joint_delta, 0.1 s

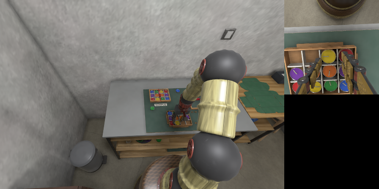R joints 33 13 40 106 1 22 -18, 411 -241 61, 1 0 -100, 27 96 1, 46. Torso joints 236. Base. Camera 49 163 943, 60 -20 -77, -32 -95 0

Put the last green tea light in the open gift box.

R450512487478498523550506 B500500500
